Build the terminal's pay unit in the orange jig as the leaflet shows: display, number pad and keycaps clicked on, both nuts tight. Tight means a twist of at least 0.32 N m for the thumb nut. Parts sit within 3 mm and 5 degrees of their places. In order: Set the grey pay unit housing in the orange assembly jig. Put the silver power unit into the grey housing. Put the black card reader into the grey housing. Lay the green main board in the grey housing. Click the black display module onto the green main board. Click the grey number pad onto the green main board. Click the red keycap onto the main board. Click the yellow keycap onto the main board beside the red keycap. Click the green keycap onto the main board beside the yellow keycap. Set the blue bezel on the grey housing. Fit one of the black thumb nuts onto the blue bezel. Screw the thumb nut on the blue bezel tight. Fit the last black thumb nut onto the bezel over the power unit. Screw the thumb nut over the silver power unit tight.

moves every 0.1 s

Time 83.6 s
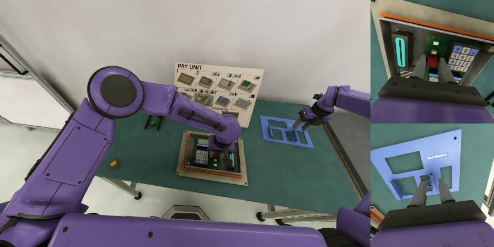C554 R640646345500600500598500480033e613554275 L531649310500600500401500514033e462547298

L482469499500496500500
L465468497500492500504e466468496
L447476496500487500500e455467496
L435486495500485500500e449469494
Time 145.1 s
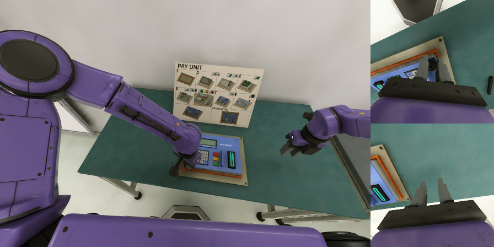C554 R601633306500600500599500486030e606520245 L498645299500600500429500571022e437533297

L496500505500575499500e469532517
L498500506500578500500e472534516
L499500507500579500500
L501500507500579500500
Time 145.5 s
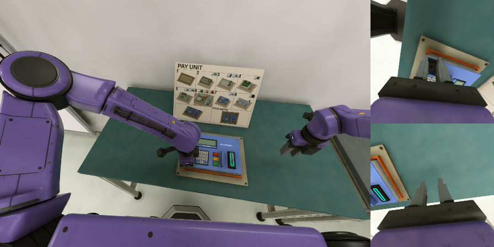C554 R601633306500600500599500486030e607520245 L498645301500600500507500600022e428543302

L502500506500575500500e484529509
L502500504500555500500e488521506
L501500502500527500510
L499500499500488500507
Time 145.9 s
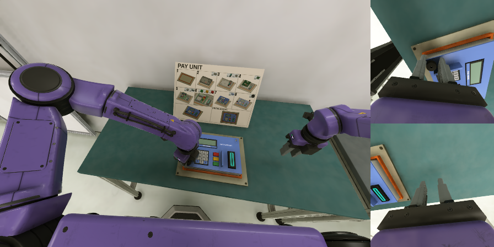C554 R601632306500600500599500486030e606520245 L498645302500600500559500581032e424550304

L498500496500456500500e506485496
L498500494499435500500
L499500493499425500500
L500499493500422500500e520470488
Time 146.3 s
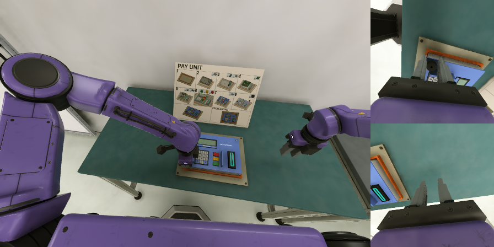C554 R601633306500600500599500486030e607520245 L498646301500600499495501600029e428544302

L502499493500421500500e523470487
L503499494500421500500e525471485
L504500495500425500500e527472484
L503500497500445500500
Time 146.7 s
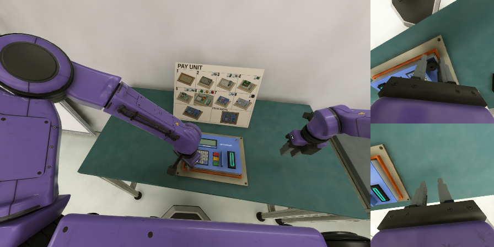C554 R601633306500600500599500486030e606520245 L499645299500600500422500562029e436535298

L502500499500473500471
L499500501500512500500
L497500503500544500500e480518512
L496500504500566500500
